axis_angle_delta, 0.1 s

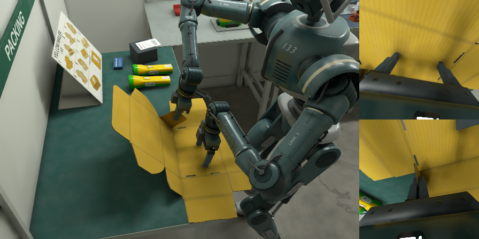R 444 -90 869, 28 -8 -96, 12 99 -5, 3. L 375 73 817, 23 0 -97, 2 100 0, 100. Base. Camera 603 865 1737, -13 -73 -67, -98 18 -1

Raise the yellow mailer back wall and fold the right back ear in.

right position: -2.9 0.6 -3.0; rotation: 0.69 0.63 -0.36 7.0; gripper: 0.0
left position: 0.2 0.2 -1.3; rotation: 0.16 -0.17 0.97 1.0; gripper: 10.0
base: 0.0 0.0 0.0
